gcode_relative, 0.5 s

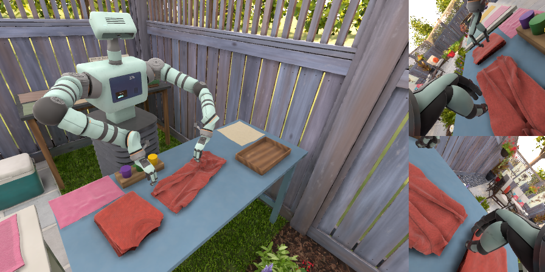R 473 -203 122, 0 0 -100, 100 -9 0, 19, tips 13 24 105, 18 55 105, 3 55 105. L 552 41 141, 0 0 -100, -25 97 0, 19, tips 13 -25 104, 18 -56 105, 4 -56 105. Base. Camera 1033 -602 775, -49 69 -53, 80 60 4

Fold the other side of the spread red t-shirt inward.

T1 G91 G1 X0.0 Y0.3 Z0.1
T2 G91 G1 X-6.6 Y60.3 Z-39.3 A-0.1 B-0.1 C-6.1 S22.6
